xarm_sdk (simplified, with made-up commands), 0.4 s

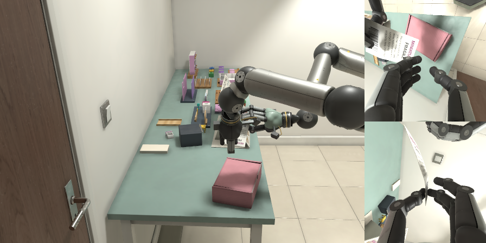R 667 61 289, 97 23 -10, 1 35 94, 0, tips 0 -3 142, 23 26 146, 0 11 141, -23 26 146. L 673 205 265, 15 -44 -88, -34 82 -47, 17, tips 0 18 145, 23 -16 147, 0 -17 147, -23 -17 147. Base. Camera 383 1215 814, 38 -83 -40, -92 -40 -5
right.set_servo_cartesian([667.1, 60.5, 289.5, 96.2, 19.5, 105.7])
right.set_gripper_position(0)
right.move_thumb(0.0, -3.5, 141.7)
right.move_index(23.0, 26.1, 146.2)
right.move_middle(0.0, 10.5, 141.0)
right.move_ring(-23.0, 26.2, 146.4)
left.set_servo_cartesian([672.5, 205.4, 265.3, -152.2, -1.8, -158.2])
left.set_gripper_position(118)
left.move_thumb(0.0, 18.2, 145.0)
left.move_index(23.0, -16.3, 146.9)
left.move_middle(0.0, -16.9, 146.7)
left.move_ring(-23.0, -16.7, 147.0)
base.move(0.0, 0.0, 0.0)

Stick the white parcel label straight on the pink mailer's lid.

right.set_servo_cartesian([667.5, 60.9, 250.3, 96.2, 19.4, 105.7])
right.move_thumb(0.0, 0.6, 140.0)
right.move_index(23.0, 26.8, 146.4)
right.move_middle(0.0, 4.0, 138.0)
right.move_ring(-23.0, 26.8, 146.6)
left.set_servo_cartesian([672.8, 205.6, 225.5, -152.2, -1.8, -158.1])
left.set_gripper_position(117)
left.move_thumb(0.0, 18.6, 145.0)
left.move_index(23.0, -16.4, 147.1)
left.move_middle(0.0, -17.1, 146.3)
left.move_ring(-23.0, -16.8, 147.2)
base.move(-0.1, 0.0, 0.0)
